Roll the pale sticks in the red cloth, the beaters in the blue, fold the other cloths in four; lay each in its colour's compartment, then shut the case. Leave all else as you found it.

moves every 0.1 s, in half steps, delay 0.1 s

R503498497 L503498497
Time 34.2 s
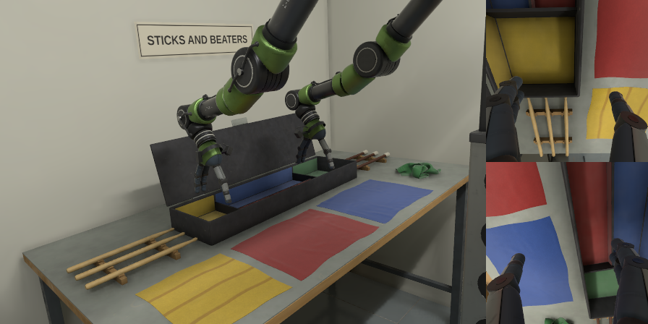C514 R564590588500600500440500580126t500425646i512574647m488574647e603503537 L476590521500600500561500420126t500575645i512426647m488426647e515504470

B504500506
B512501520
B522502535
R494500500 B525502539
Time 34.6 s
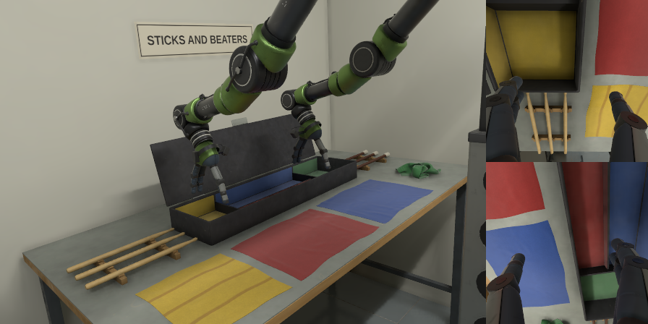C514 R555589588500600500436500576126t500425646i512574647m488574647e595503540 L470589517499600500564500424126t500575645i512426647m488426647e510503469

B519501529
hold
L509492492
hold
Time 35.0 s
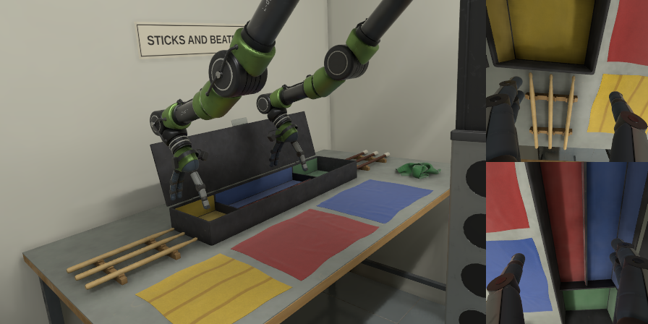C514 R540591590501600499432501573126t500425646i512574647m488574647e586503543 L460591515501600500568499427126t500575645i512426647m488426647e505503467

hold
hold
hold
hold
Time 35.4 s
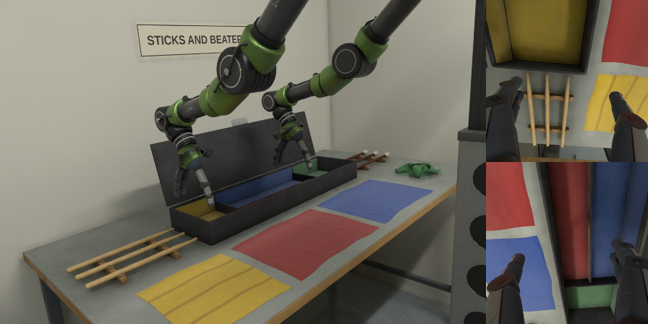C514 R544589588500600500432500573126t500425646i512574647m488574647e587504542 L463589513500600500568500427126t500575645i512426647m488426647e506504467

hold
hold
hold
hold
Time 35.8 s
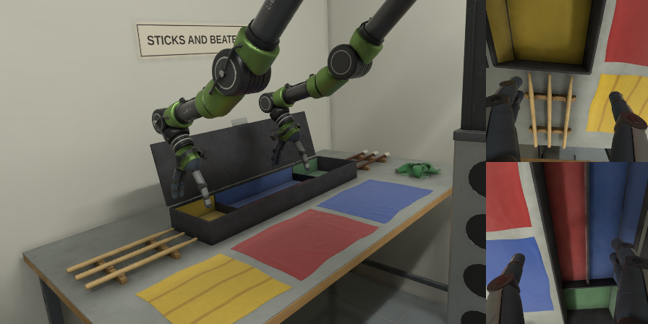C514 R543590589500600500432500573126t500425646i512574647m488574647e587504542 L462590514500600500568500427126t500575645i512426647m488426647e506504467

hold
R494498500502496506500t500502500i500498500m500498500 L497498497501500501500t500497500i500503500m500503500
R489500502505490512500t500511500i500489500m500489500 L495500497504500502500t500489500i500511500m500511500
R480500502509482519500t500512500i500488500m500488500 L492500494505500503500t500488500i500512500m500512500
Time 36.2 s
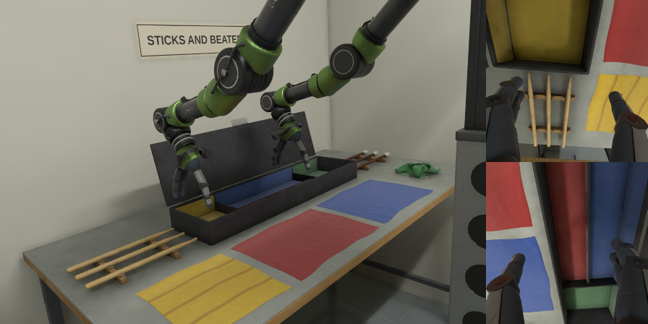C514 R542590589497600501430498572124t500428646i512570647m488570647e587505541 L462590514499600501568501427124t500571646i512430647m488430647e506504466

R476498503511476525500t500511499i500489499m500489499 L491498490507500505500t500489500i500511500m500511500
R473496503514472528500t500510499i500490499m500490499 L489496488508500506500t500489500i500511500m500511500
R473496503514470528500t500511500i500489500m500489500 L488496489508500506500t500489500i500511500m500511500
R472496501514470528500t500512500i500488500m500488500 L486498491508498506500t500489500i500511500m500511500
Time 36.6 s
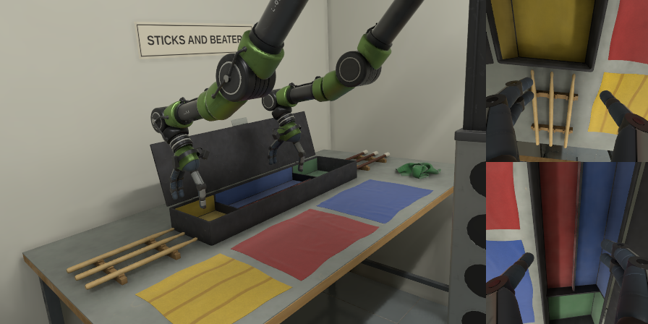C514 R537590590482598506422482560095t500443645i512555646m488555646e591510536 L459590512497600505568506427094t500556646i512445647m488445647e508507463

R470494502514470528500t500513500i500488500m500488500 L484498491508498506500t500489500i500511500m500511500
R473494503514468528500t500508500i500494500m500494500 L484500491508498506500t500489500i500511500m500511500
R476492500514468528500t500502500 L485498489508500506500t500489500i500511500m500511500
R479488494514466525500t500506500i500495500m500495500 L485498489508500506500t500489500i500512500m500512500
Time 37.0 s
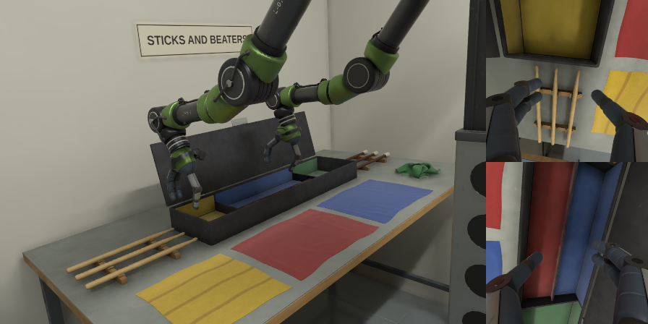C514 R531589591465593509416465542074t500454645i512546647m488546647e595515532 L456590511493599510569512428068t500543646i512458647m488458647e508510460

R482486492514466522500t500516498i500487499m500487499 L485496486508500506500t500489500i500512500m500512500
R484486491516464521500t500504500i500497500m500497500 L485498486508500506500t500488500i500512500m500512500
R484486491516464521500t500496500i500502500m500502500 L484498488508500506500t500488500i500512500m500512500
R487486485516464518500 L484498488508500506500t500495499i500504499m500504499
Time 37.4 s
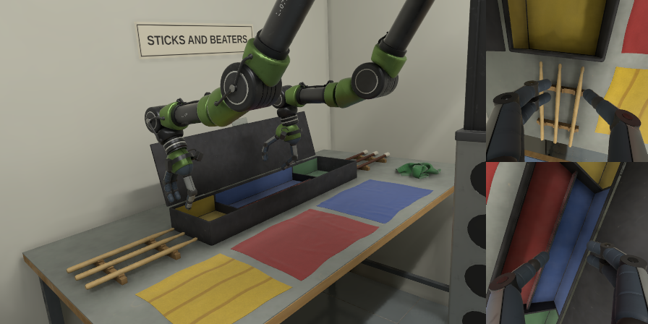C514 R528587590453588508415453524059t500463645i512539646m488539646e599518528 L454590510490599514568517429045t500531646i512470647m488470647e509511457

R490484485516464515500 L482496486508500506500t500486496i500511497m500511497
R494484481516462515500 L483496483508500506500t500496499i500503499m500503499
R497484479515462514500 L483494483508500506500t500488497i500509498m500509498
R500484476516462512500 L486496481508500506500t500503502i500499502m500499502
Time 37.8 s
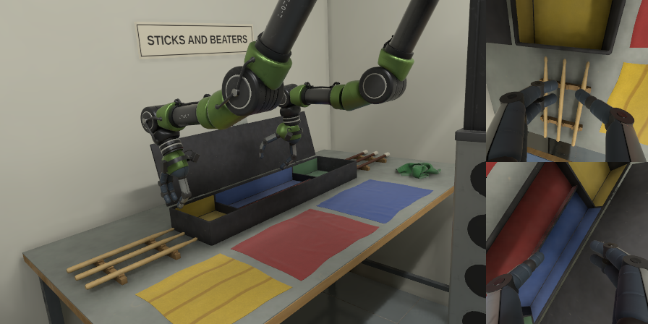C514 R526584587443582504418443500070t500456645i512543646m488543646e603521523 L450589508487597519567523430026t500521644i512478645m488478645e510513454

R503484476518462511500 L486496481509500508500i500498501m500498501
R507486475518460508500 L484496479509498508500
R509486474517460507500 L484496479508498506500
R514488471517460507500 L486496478508500506500
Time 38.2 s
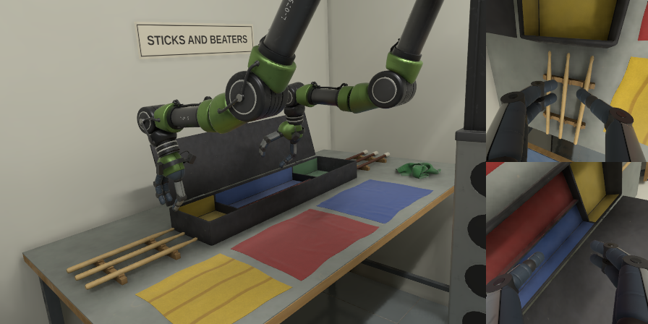C514 R526582583438579498424440476070t500456645i512543646m488543646e607524518 L447589505483596524567529431029t500523646i512477646m488477646e512516450

R516488470517460504500 L484496476507500507500
R520488469518460503500 L487496474507500507500
R522488467517460501500 L487496474507500507500
R526488466517460501500 L489496472507500507500
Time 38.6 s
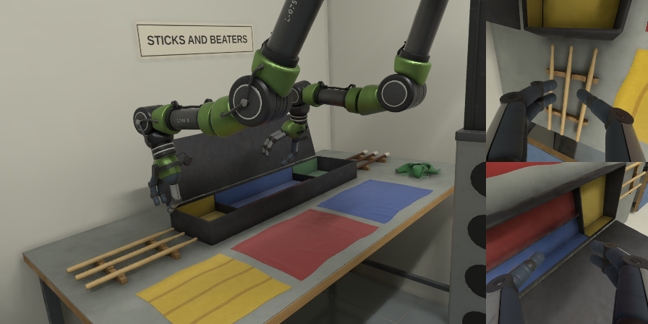C514 R529580578438578491434442452070t500456645i512543646m488543646e612526514 L444588501479594528566534433030t500524646i512477646m488477646e513518447

R529490466518462500500 L490498471507500507500
R532492467519462497500 L490496471505500506500
R535492467519462497500 L492498470505500506500
R537494467517460495500 L492496470505500506500
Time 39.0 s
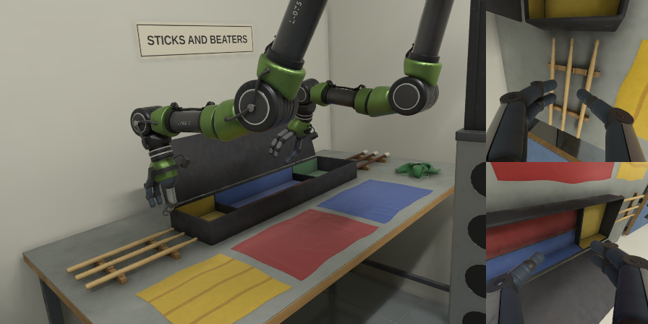C514 R534578571442580485449450430070t500456645i512543646m488543646e619529507 L442588495475592531564540434030t500524646i512477646m488477646e516521442

R540494467517460493500 L493498471505500506500
R543494467519462491500 L495498470505500506500
R545492466519462491500 L495498470505500506500
R547494466518462490500 L498498470504500504500
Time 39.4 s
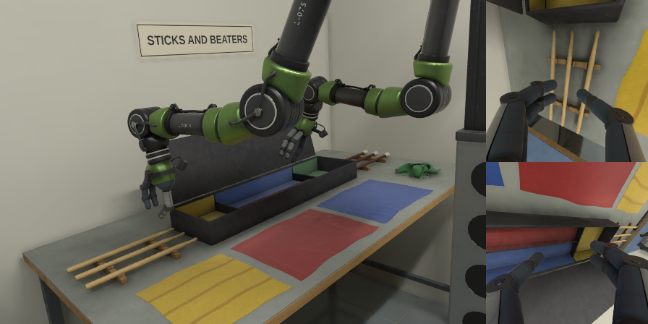C514 R540577567449584482463459417070t500456645i512543646m488543646e623530502 L441588491473590534563543435030t500524646i512477646m488477646e518522439

R547492469518462490500 L499498469504498504500
R551494471518462487500 L499498469502498506500
R554492471518464487500 L500500470502500506500
R556492472519464486500 L500498470502500506500
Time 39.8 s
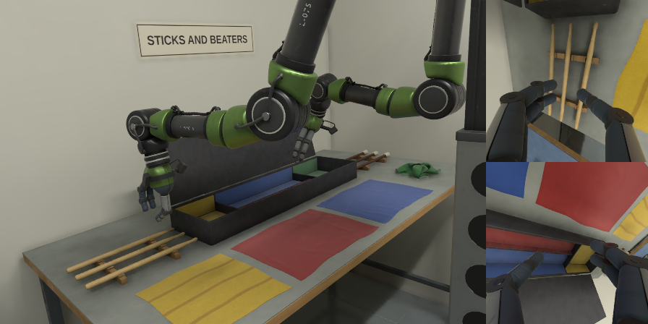C514 R549576561459589480480471406070t500456645i512543646m488543646e629530496 L440588486470588536562547437030t500524646i512477646m488477646e521524435

R557490474518464484500 L500498470504500504500
R557490474518464484500 L503498468504500504500
R558488475518464484500 L502496469
R559486477517464483500 L505496469501500504500
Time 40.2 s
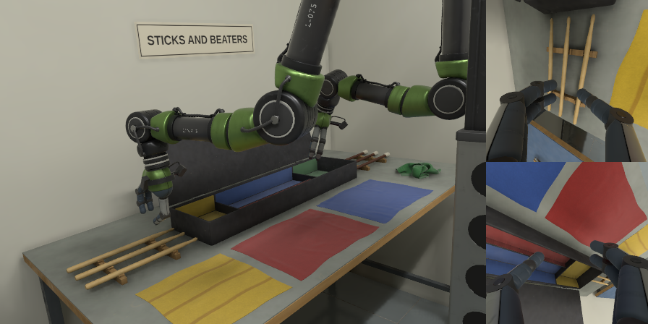C514 R558575557472594483499482402070t500456645i512543646m488543646e635530490 L440588481468587538560550438030t500524646i512477646m488477646e524526432

R561482478518464481500 L505496469502500506500
R562480480518466481500 L505496469502500506500
R562478480520466480500 L505496469
R563476481520466480500 L506496471501500504500
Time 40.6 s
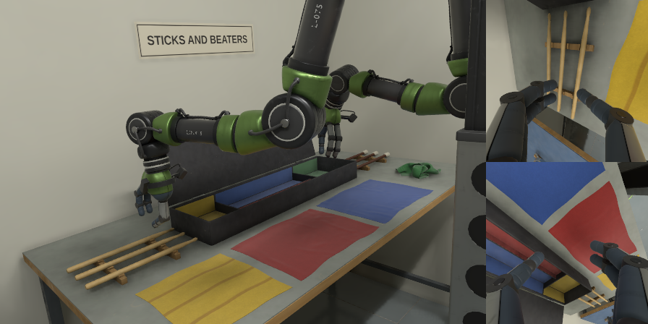C514 R569572554485598489518492402070t500456645i512543646m488543646e642529484 L440587476465585539559552438030t500524646i512477646m488477646e528527429

R562476482517468480500 L507496472501500504500
R553478488515472484500 L507496475501500504500
R542482490512480487500 L504496480
R524490494508488491500 L504498489501500501500
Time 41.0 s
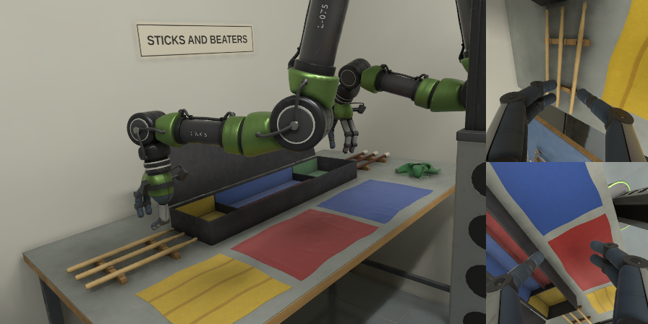C514 R579568551497600498536499407070t500456645i512543646m488543646e648528478 L441587471463584539558554438030t500524646i512477646m488477646e531528427

hold
R504498499
L501498499
hold
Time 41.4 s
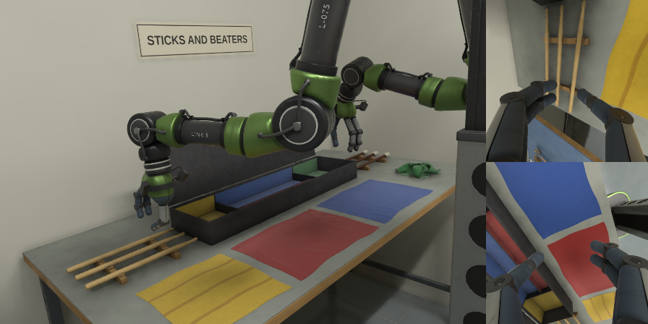C514 R581568551501600500539500408070t500456645i512543646m488543646e650527477 L441587471463584540557554439030t500524646i512477646m488477646e532528426

hold
hold
R503500497 L503498497
R503500497 L503496497
R503500497
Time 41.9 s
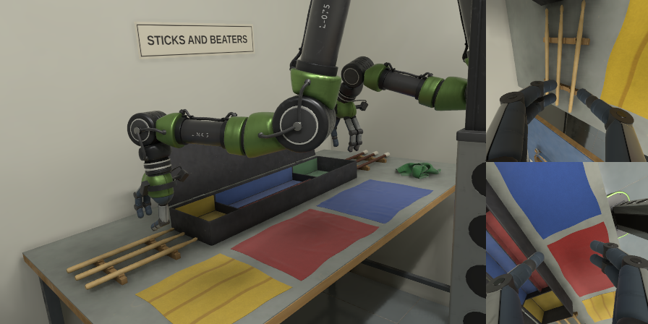C514 R581568551501600500539500408070t500456645i512543646m488543646e650527476 L441587470463584540558554439030t500524646i512477646m488477646e532528426

hold
hold
L501500499
R501510499e501510499 L501508499e500510500
R501526499e501526499 L501526499e500526500
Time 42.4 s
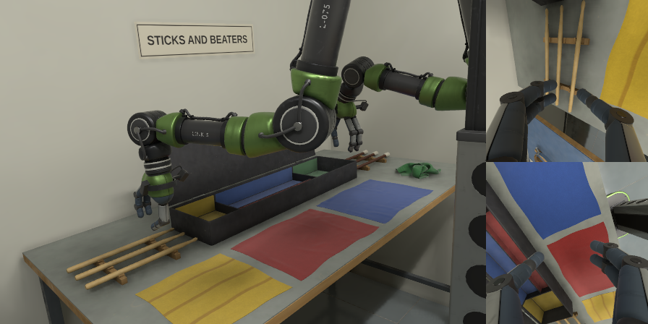C514 R581568551501600500539500408070t500456645i512543646m488543646e650527476 L441587470463584540558554439030t500524646i512477646m488477646e532528426

R501546499e500542497 L503544500e500542500
R501554499e500550497 L503554500e500550500
R503556500e500552497 L503554500e500552500
R503546500e499552499 L501544499e500552500
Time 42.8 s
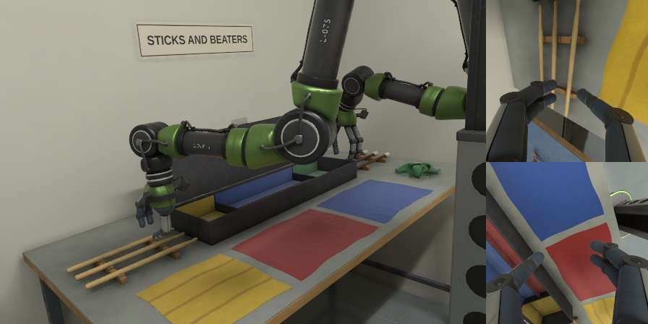C514 R581576550501600500539500408070t500456645i512543646m488543646e651535476 L442595470463584540558554439030t500524646i512477646m488477646e532536426

R504528499e499538499 L501528499e500538500
R501510499
hold
hold
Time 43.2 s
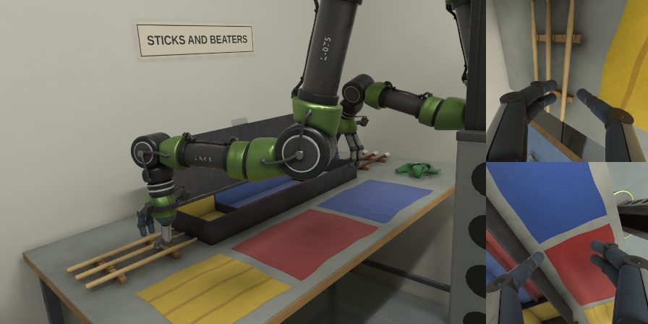C514 R581580551501600500539500408070t500456645i512543646m488543646e650539476 L442599470463584540558554439030t500524646i512477646m488477646e532541426

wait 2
L495508507
L489522512499500499500
L480538523496500498500
L476550527495500497500
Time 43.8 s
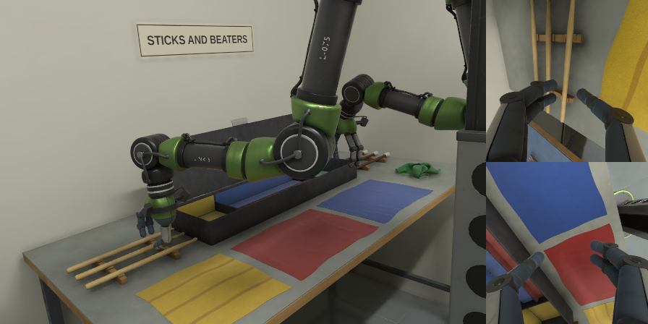C514 R582580551501600500539500408070t500456645i512543646m488543646e650539476 L440601471463584539558554439030t500524646i512477646m488477646e529540428

L473554530
L476552527497500497500
L480544523497500497500
L483536520
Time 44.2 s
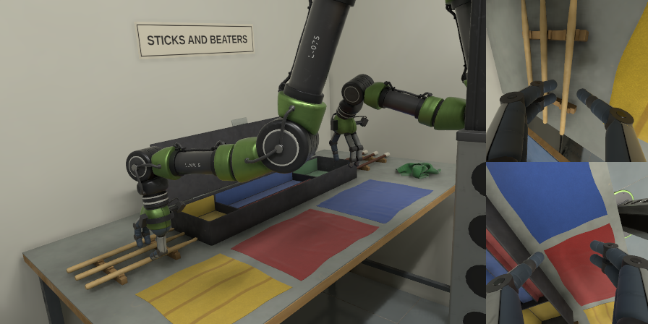C514 R581580551501600500539500408070t500456645i512543646m488543646e650539476 L436610476465586537559551437030t500524646i512477646m488477646e521537432

L486530515
L489528512
L492522509
L495516507
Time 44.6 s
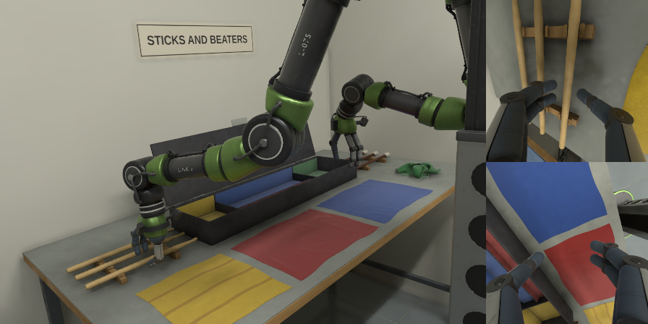C514 R581580551501600500539500408070t500456645i512543646m488543646e650539476 L433616479466587537559550437030t500524646i512477646m488477646e516535435

L498508504
hold
hold
L501498499
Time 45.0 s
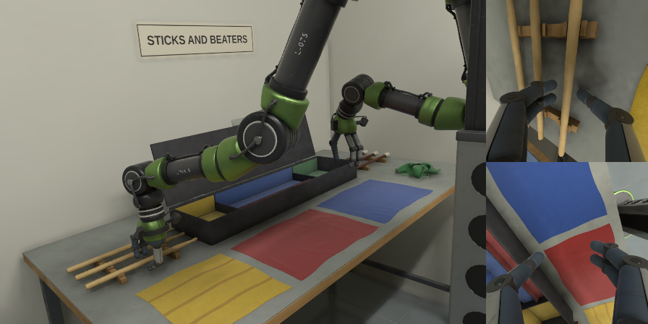C514 R581580551501600500539500408070t500456645i512543646m488543646e650539476 L432618480466586537559550437030t500524646i512477646m488477646e515535435

hold
Lt500495500i500503500m500503500
Li500504500m500504500
Lt500494499i500504500m500504500
Lt500494499i500504500m500504500
Lt500495500i500504500m500504500
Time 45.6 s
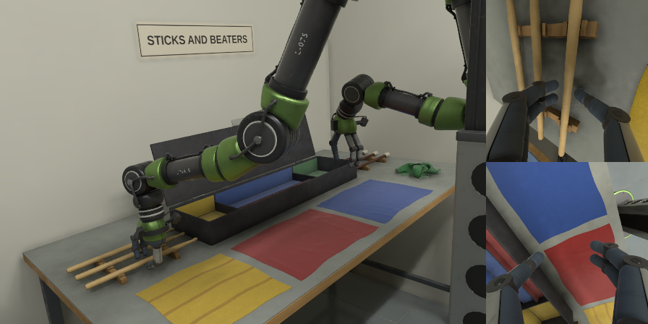C514 R581580551501600500539500408070t500456645i512543646m488543646e650539476 L432618480466586537559550437021t500518645i512480646m488480646e515534435

Lt500496500i500504500m500504500
Lt500496500i500504500m500504500
Lt500496500i500504500m500504500
Lt500496500i500504500m500504500
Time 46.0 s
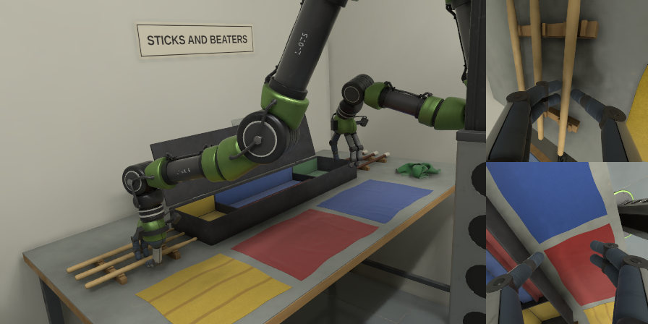C514 R581580551501600500539500408070t500456645i512543646m488543646e650539476 L432618480466586537559550437012t500513645i512484646m488485646e515534435

Lt500499500i500501500m500501500
Lt500496498i500503499m500503499
Lt500493496i500505497m500505497
Lt500492496i500506497m500506497
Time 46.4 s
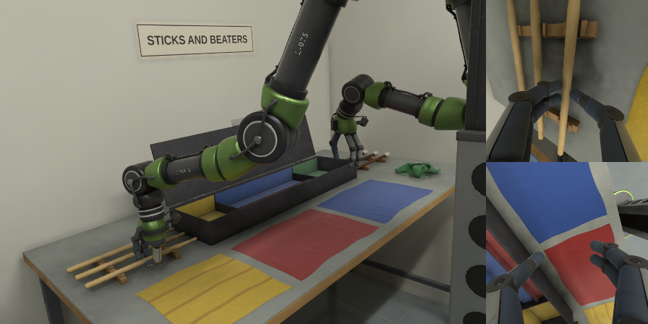C514 R581580551501600500539500408070t500456645i512543646m488543646e650539476 L432618480466586537559550437009t500512645i512485647m488485647e515535435

Lt500492497i500507498m500507498
hold
Li500507498
hold
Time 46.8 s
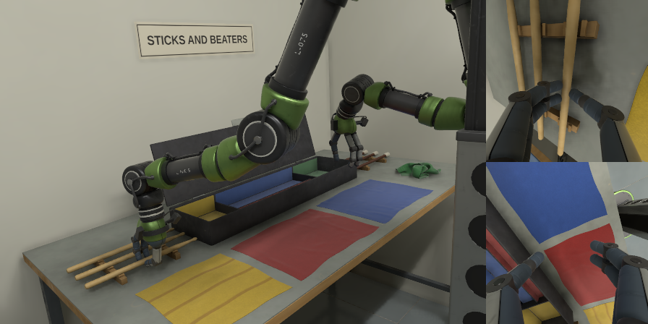C514 R581580551501600500539500408070t500456645i512543646m488543646e650539476 L432618480466586537559550437009t500511645i512486647m488486647e515534435

hold
L501490499
L504480496
L513466488
L529460472
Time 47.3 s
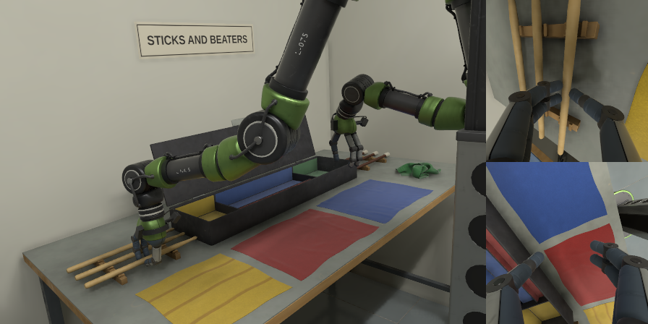C514 R581580551501600500539500408070t500456645i512543646m488543646e650539476 L432616480466586537559550437009t500512645i512486646m488486647e517535434

L550462448499500499500
L570472428497500497500
L586480422
L595486426496500498500
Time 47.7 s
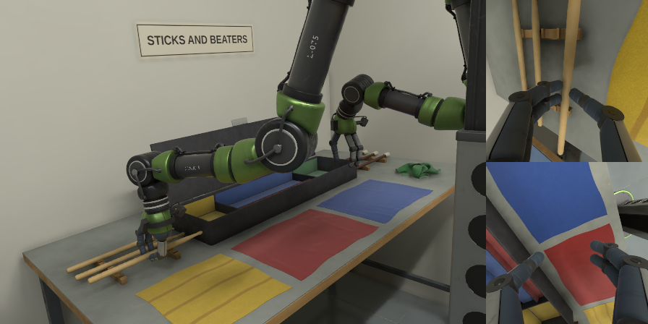C514 R581580551501600500539500408070t500456645i512543646m488543646e651539476 L441610471467587536560549436009t500512645i512486646m488486647e530540427

L607490448495500497500
L615494476493500495500
L617498509495500494500
L617500533495500494500
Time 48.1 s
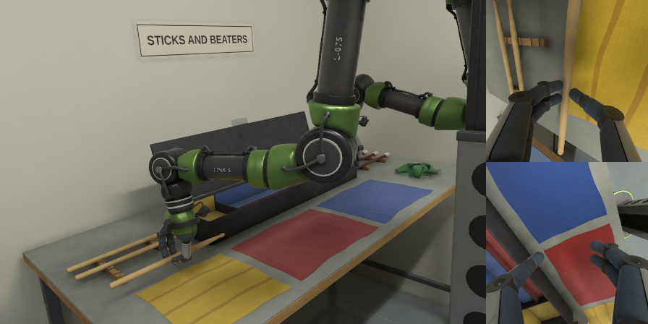C514 R582580550501600500539500408070t500456645i512543646m488543646e650539476 L459609463468589533561546435009t500512645i512486646m488486647e546543421

L613502549495500494500
L613504555495500494500
L611504556495500494500
L611504556495500494500
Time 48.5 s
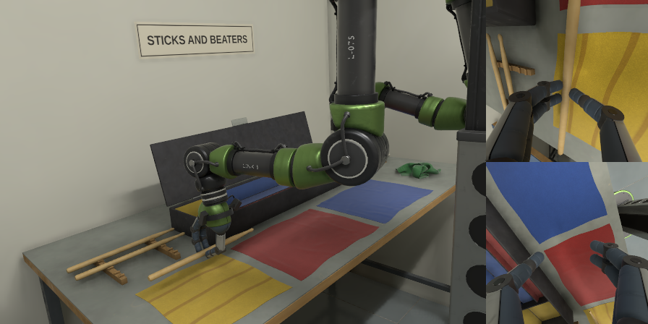C514 R582580551501600500539500408070t500456645i512543646m488543646e650539477 L478609471471591530562542434009t500512645i512486646m488486647e554543416

L610504558498500494500
L610504558498500494500
L610504558496500493500
L610504558495500494500
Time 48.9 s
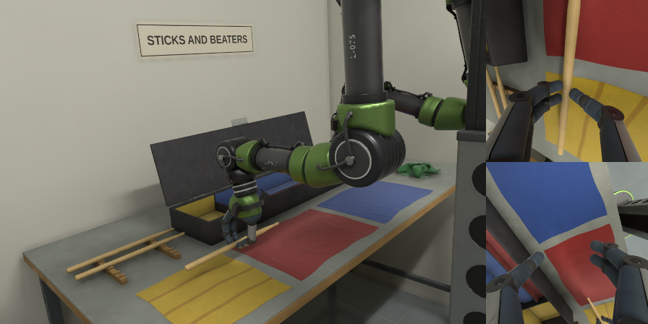C514 R582580551501600500539500408070t500456645i512543646m488543646e650539477 L497610481473593527564538433009t500512645i512486646m488486647e556543412

L610506558495502494500
L608506559496502493500
L603508559494502490500
L594510558492500488500
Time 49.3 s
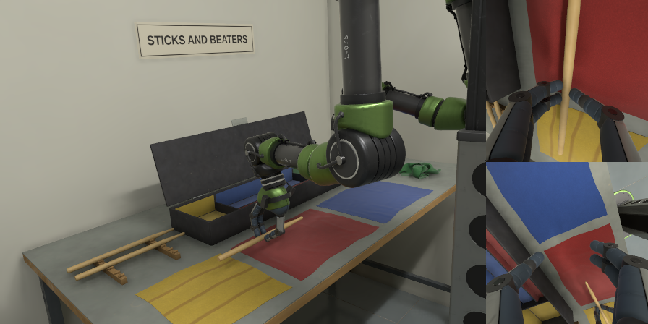C514 R582580551501600500539500408070t500456645i512543646m488543646e650539477 L513611490476594524564534431009t500512645i512486646m488486647e554543412

L584512559489500488500
L577516557488500487500
L569518559487500485500
L562520558485500484500
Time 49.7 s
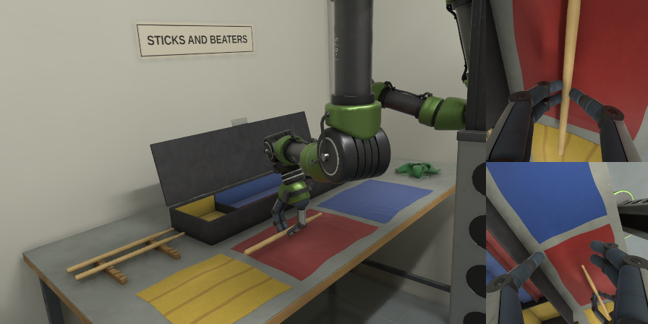C514 R582580551501600500539500408070t500456645i512543646m488543646e650539476 L530614501482597517566525429009t500512645i512486646m488486647e550543423

L553522554484500482500
L547522547484500482500
L531522532484500482500
L517522517485500484500
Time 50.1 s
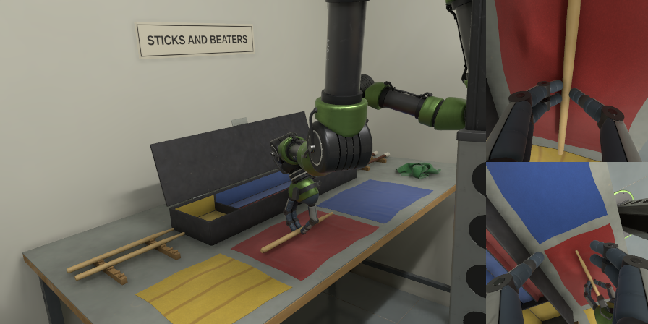C514 R582580551501600500539500408070t500456645i512543646m488543646e650539476 L539617509491599509568513428009t500512645i512486646m488486647e548542434

L505518506488500487500
L500512500492500491500
L499506499
hold
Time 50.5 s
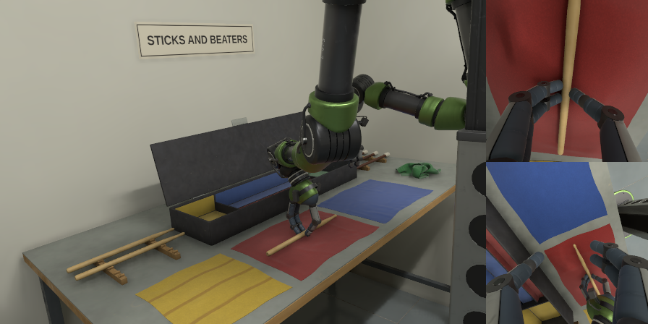C514 R582580551501600500539500408070t500456645i512543646m488543646e650539476 L541621511499600501569501427009t500512645i512486646m488486647e546540443

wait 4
L499502499
hold
hold
Lt500493498m500507497
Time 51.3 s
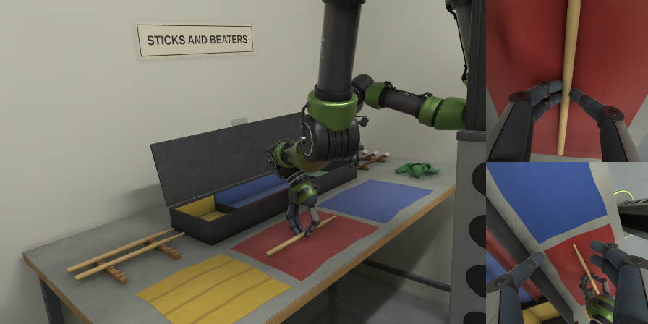C514 R582580551501600500539500408070t500456645i512543646m488543646e650539476 L541621511499600500569501427009t500511645i512486646m488486647e546540443

hold
hold
Lt500496499i500503499m500504499
Lt500500499i500500501m500500501
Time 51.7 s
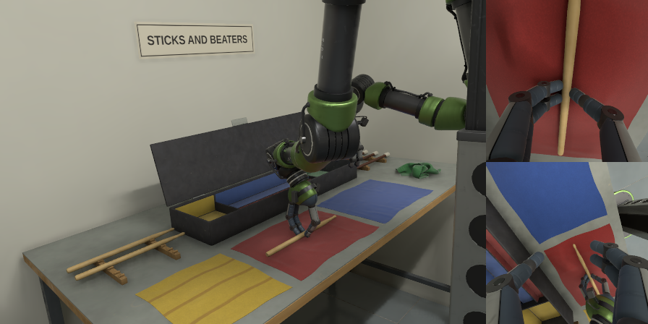C514 R582580551501600500539500408070t500456645i512543646m488543646e650539476 L541621511499600500569501427009t500512645i512486646m488486646e546540443

Lt500501499i500498500m500498500
Lt500503500i500497500m500497500
Lt500504500i500496499m500496499
Lm500496500
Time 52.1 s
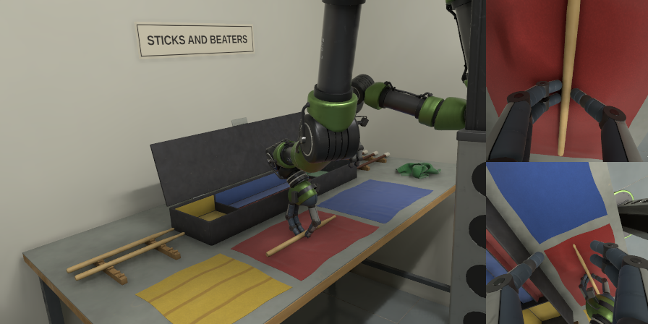C514 R582580551501600500539500408070t500456645i512543646m488543646e650539476 L541622511499600500569501427014t500514645i512483646m488483646e546540443

Lt500504500m500498500
Lt500505500i500500501
Lt500506500
Lt500505501i500501500
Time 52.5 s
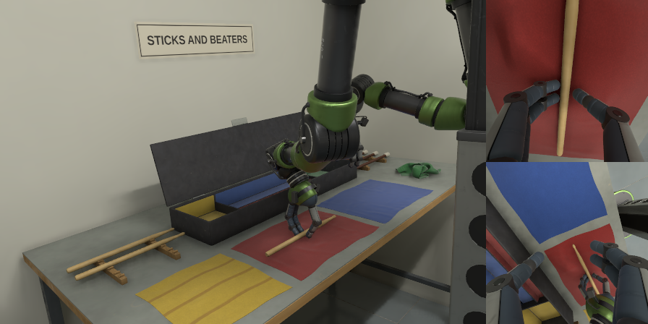C514 R582580551501600500539500408070t500456645i512543646m488543646e650539476 L541622511499600500569501427021t500519645i512481647m488481646e546540443

Lt500502501
Lt500499501
Lt500498500i500502500m500501500
Lt500495498i500505499m500504499
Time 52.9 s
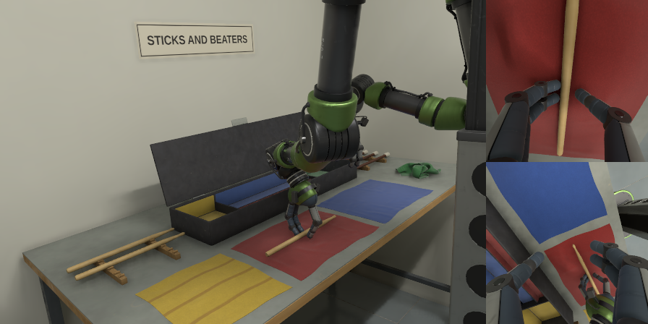C514 R582580551501600500539500408070t500456645i512543646m488543646e650539476 L541622511499600500569501427022t500520646i512482646m488481646e546540443

L500500497500500500500t500499500i500499500m500500501
Lm500499500
Lt500502501
hold
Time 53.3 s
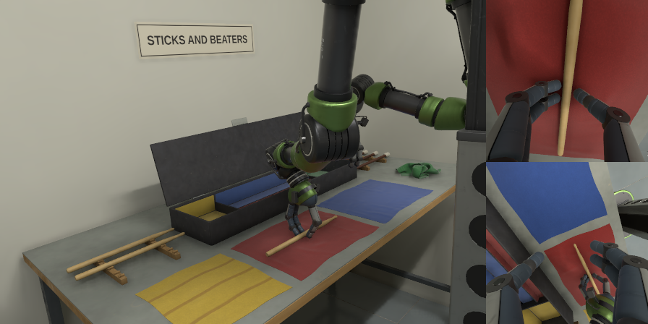C514 R582580551501600500539500408070t500456645i512543646m488543646e650539476 L541622511499600500569500427020t500519645i512482646m488482646e546540443

hold
hold
hold
Lt500502500
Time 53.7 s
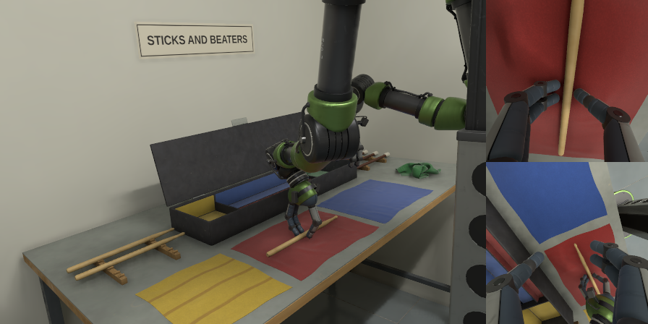C514 R582580551501600500539500408070t500456645i512543646m488543646e650539476 L541622511499600500569500427020t500519645i512481646m488481646e546540443

hold
Lt500505500i500497500m500497500
L501492499501500501500t500505501
L500482497504500504500
L493466493511500509500t500501500
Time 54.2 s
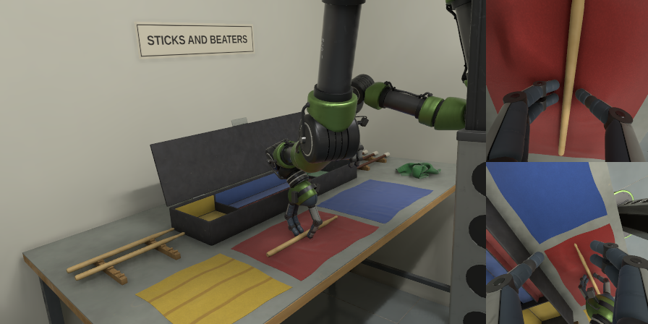C514 R582580551501600500539500408070t500456645i512543646m488543646e650539476 L541621511499600501569501427027t500523646i512479646m488479646e546540442

L483452483515500514500t500499500
L457448466520500517500
L429452448523500520500t500499500
L408458435523500523500
